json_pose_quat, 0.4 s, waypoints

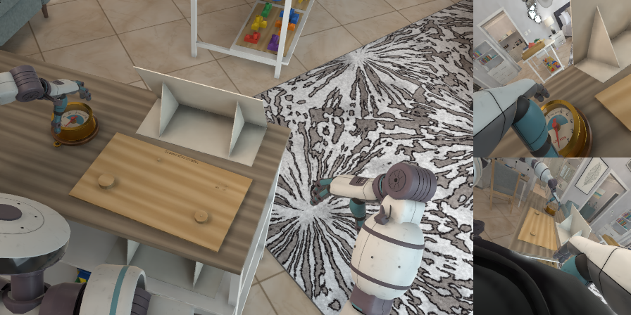R 418 -698 1083, 0 1 -100, 64 77 1, 119, tips 21 -14 152, 30 130 154, 6 130 154. L 853 124 939, 3 -3 -100, -94 34 -3, 119, tips 22 25 145, 30 -141 147, 6 -142 148. Base. Camera -320 -405 2143, 65 -2 -76, 4 -100 6
{"right": {"position": [0.418, -0.698, 1.083], "rotation": [0.001, -0.341, -0.940, -0.004], "gripper": 0.119, "thumb": [0.021, -0.014, 0.152], "index": [0.030, 0.130, 0.154], "middle": [0.006, 0.130, 0.154]}, "left": {"position": [0.853, 0.124, 0.939], "rotation": [0.002, -0.576, 0.817, -0.019], "gripper": 0.119, "thumb": [0.022, 0.025, 0.145], "index": [0.030, -0.141, 0.147], "middle": [0.006, -0.142, 0.148]}, "base": [0.000, 0.000, 0.000]}

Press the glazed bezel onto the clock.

{"right": {"middle": [0.006, 0.130, 0.155]}, "left": {"position": [0.853, 0.124, 0.957], "thumb": [0.021, 0.025, 0.145], "index": [0.030, -0.141, 0.146], "middle": [0.005, -0.142, 0.147]}}
